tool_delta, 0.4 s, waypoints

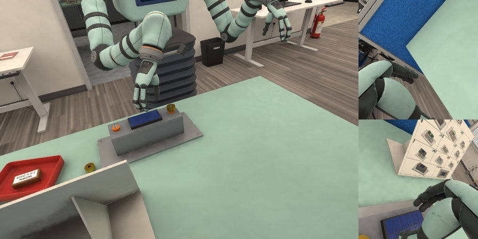R -109 303 494, 0 100 0, -49 0 -87, 44, tips 13 11 105, 18 67 105, 3 68 105. L 337 239 800, 0 100 0, -40 0 92, 81, tips 13 10 103, 18 -89 104, 3 -90 105. Base. Camera 1293, -5 60 80, 100 9 0

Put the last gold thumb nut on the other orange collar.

R443606519500501450501t500500500i500500500m500500500 L501500500500500500500 B500500500
